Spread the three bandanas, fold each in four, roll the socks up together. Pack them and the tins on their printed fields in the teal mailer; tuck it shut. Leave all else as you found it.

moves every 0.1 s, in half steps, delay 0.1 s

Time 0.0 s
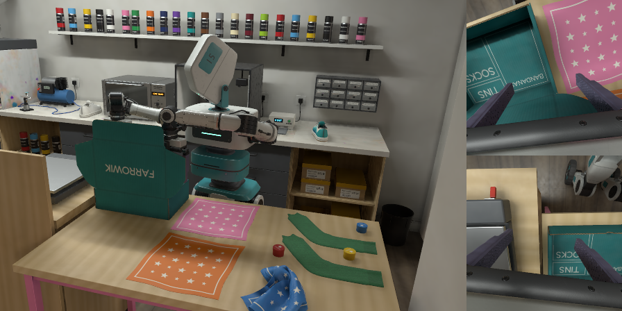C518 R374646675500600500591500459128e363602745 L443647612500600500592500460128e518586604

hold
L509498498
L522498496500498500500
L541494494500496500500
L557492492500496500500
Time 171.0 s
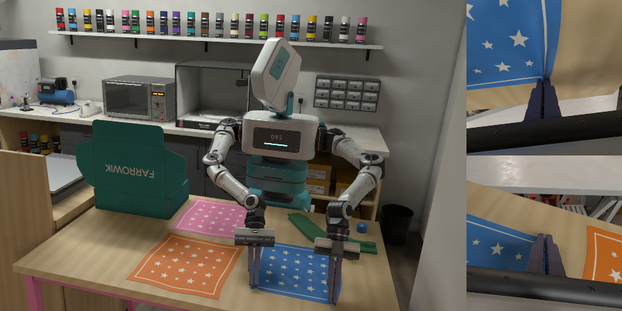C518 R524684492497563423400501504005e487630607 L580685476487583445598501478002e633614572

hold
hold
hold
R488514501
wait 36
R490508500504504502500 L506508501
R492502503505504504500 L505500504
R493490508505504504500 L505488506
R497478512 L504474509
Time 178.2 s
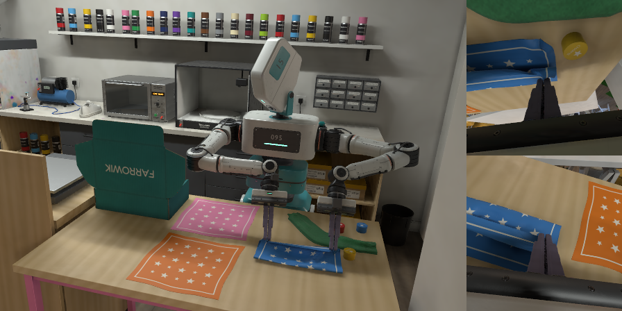C518 R539674544494573432400499508002e471625611 L594675529487577437598500479002e673607593

R508530527503500500500 L508528527
R508526524504500499500 L507526522498500501500
R505520519 L506520518
R503514513503500500500 L503512513497500500500
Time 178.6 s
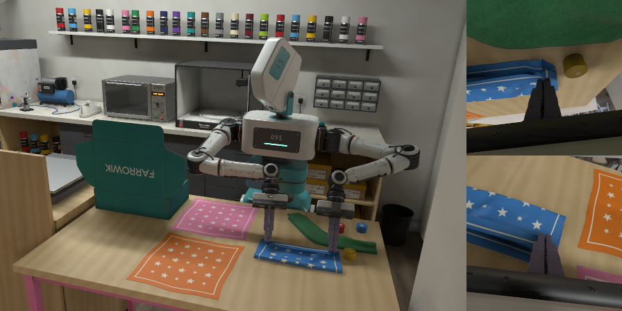C518 R540681549494575434400499508002e471628612 L595681535486576436598500479002e675610595

L502508506
L501504502
hold
R500500500
hold
R499498498 L500496497
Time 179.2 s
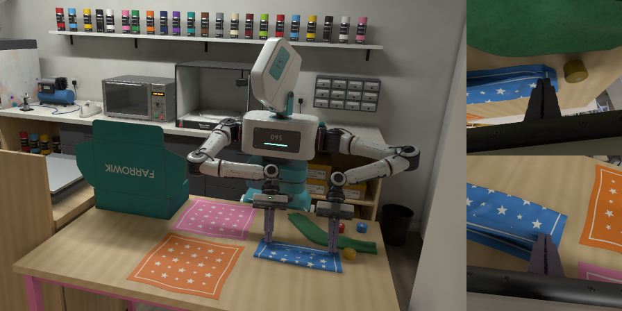C518 R541682550494575435400499508002e471629612 L596682536487575435598499479002e675611596

R498494494 L500492493
R497486490 L497486487
R497478482 L494480479
R496472478499498498500 L492472473
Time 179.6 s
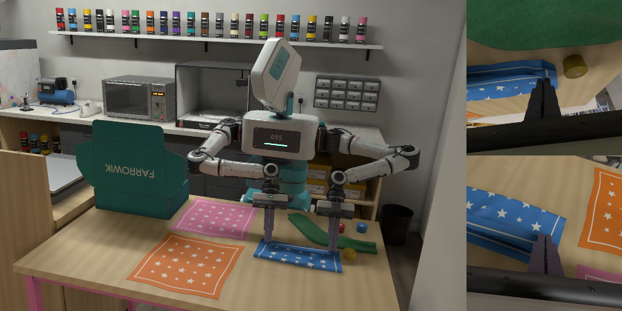C518 R540680549494575435400499508002e471629612 L595680534487575435598499479002e675611596

R493468475 L491466472498500501500
R492464473 L491464469
R493462470497500500500 L490464467
R494466469 L490464464e485480487
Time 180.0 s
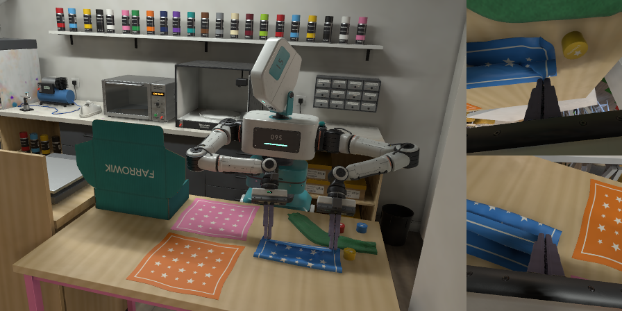C518 R539672543495575434400500507002e471625611 L593672528486575435598500479002e673608594

R492466466 L489466463e485476487
R490466464 L489468463498502501500
R492470463500498500500 L488470461
R491470462 L488470459
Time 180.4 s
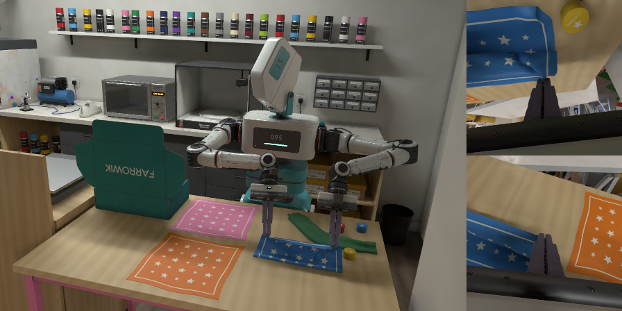C518 R537665535495574433400500507002e471621610 L591665519485574435598500478002e670604591

R491472462 L490472460
R490474464 L490476464
R492480473 L492480473
R496490485 L496486485
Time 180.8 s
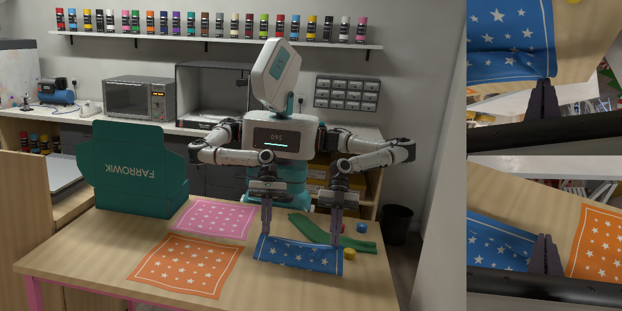C518 R535659527496575434400500506002e473617609 L588659511485575435598500478002e666602588

R501498502 L501498502
R504506515 L504508515
R505516526 L508516527
R507520532 L509518531
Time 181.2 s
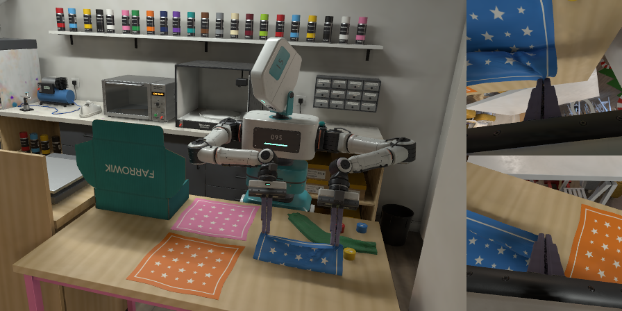C518 R535659528496574433400500506002e472617609 L589659512485574435598500478002e666602588

R510522533e491506504 L510520533
R509524531 L510524533
R507524530 L509526531
R507524530 L507526530
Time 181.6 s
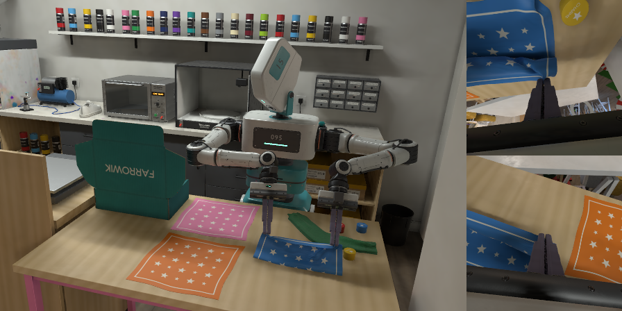C518 R537664536496574433400500506002e471619610 L591664519485574435598500478002e670604591

R509524528 L508526527
R508526527 L508526527
R507526525 L507524525
R505524524 L507524525
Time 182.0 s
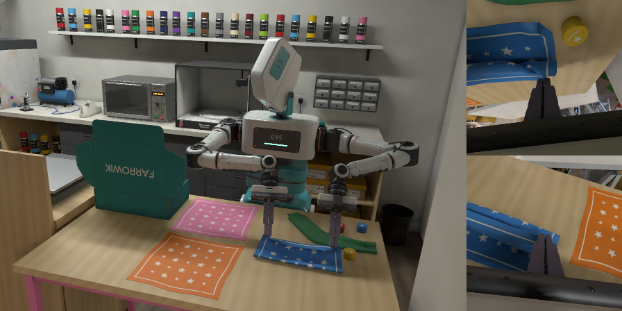C518 R539670542496574433400500506002e470622611 L593670525485574435598500478002e673606593

R507524522 L505524524
R506522521 L505522519
R505518516 L505518516
R503516513 L505514514
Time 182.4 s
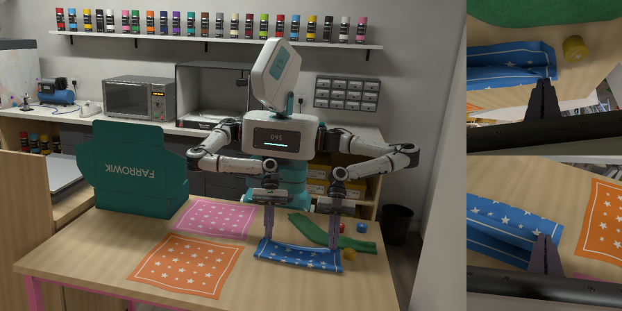C518 R540675546496574433400500506002e470625611 L594675530485574435598500478002e674609595

R503512510 L503512510
R502506506 L502508506
hold
hold
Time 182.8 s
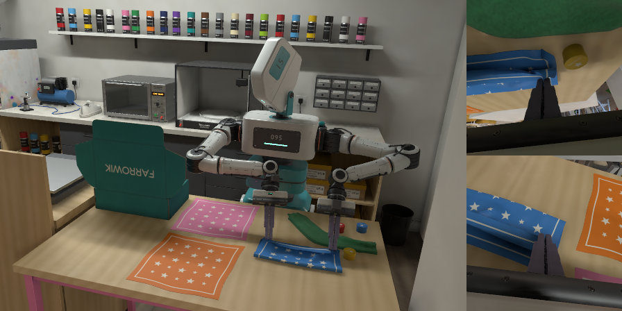C518 R541677548496574433400500506002e470627612 L594677532485574435598500478002e675610595

hold
R500500503 L500498503
R500500507 L502498506
R501498512 L503498510
R503498513 L504498512
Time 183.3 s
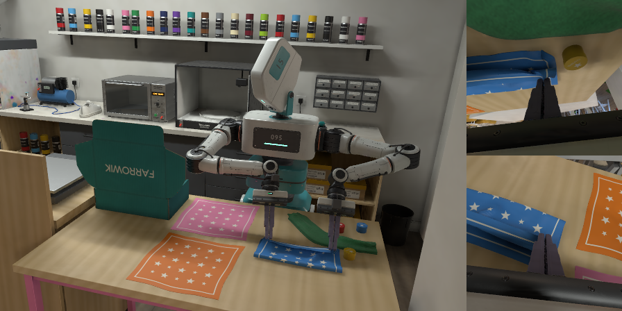C518 R541677549496574433400500506002e470627612 L595676533485574435598500478002e675610596

R503498513 L504498512
R503498513 L504498512
R501498512 L503498510
R502498509 L502498509502498499500
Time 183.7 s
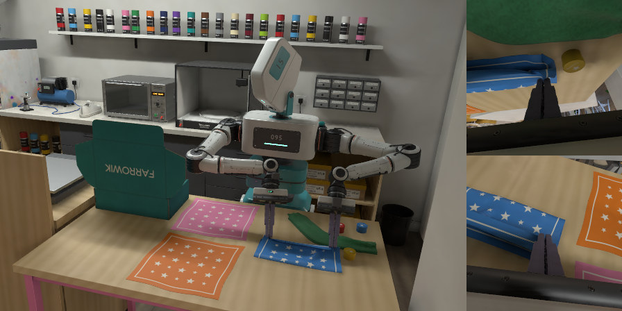C518 R541676552496574433400500506002e470627612 L595676536485574435598500478002e677610597

hold
hold
hold
R500500500499500498528 L500500500500500500528
hold
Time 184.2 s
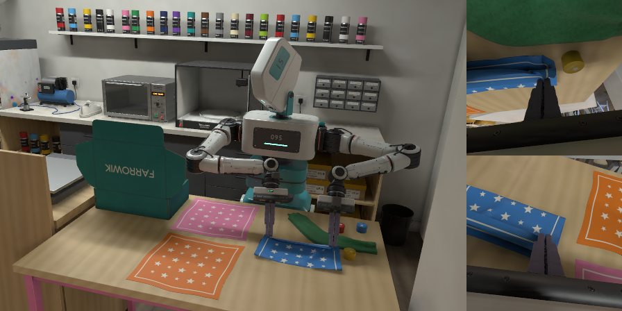C518 R541676553496574433400500506002e470627612 L596676537486575435598500479002e677610597

R500500500500500500500
hold
hold
hold
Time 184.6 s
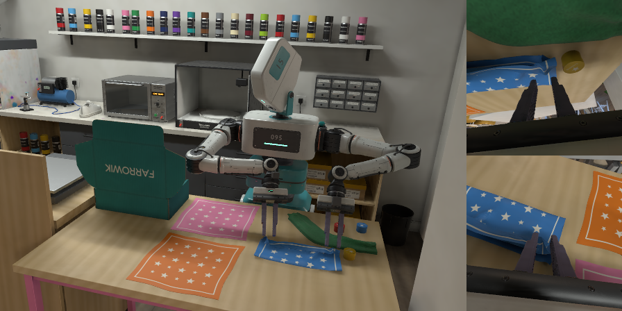C518 R541676553496574433400500506030e470627612 L596676537486575435598500479030e677610597

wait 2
R502500506 L502500506
R501498512 L506498511
R502496519 L508496517
R501492524 L508492517502500499500
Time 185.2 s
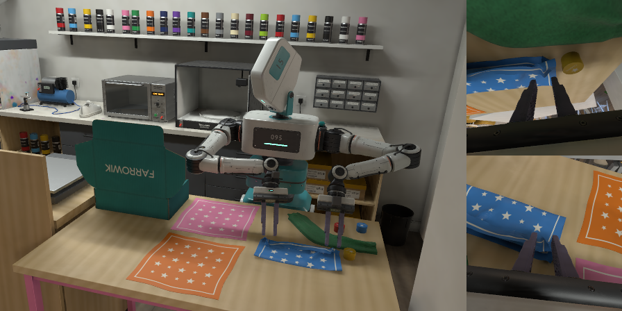C518 R542676554496574433400500506030e470627612 L596676538486575435598500479030e677610598

R499486526503500500500 L507486512507496500500
R495478524 L503480508513492500500e492478493
R493470520503500500500 L500472500517488499500
R489466519503500500500 L497466492522486499500
